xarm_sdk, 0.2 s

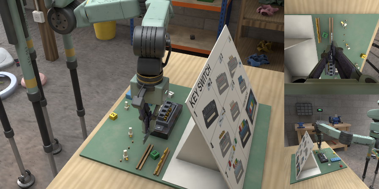R 697 -336 96, 1 0 -100, -100 1 -1, 2. Base. Camera 916 -904 642, -31 74 -59, 92 39 -1
arm.set_servo_cartesian([697.2, -336.1, 96.1, -179.7, -0.2, -90.7])
arm.set_gripper_position(15)
base.move(0.0, 0.0, 0.0)

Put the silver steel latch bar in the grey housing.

arm.set_servo_cartesian([692.2, -271.5, 104.5, -180.1, -0.1, -90.7])
arm.set_gripper_position(1)
base.move(0.1, 0.0, 0.0)
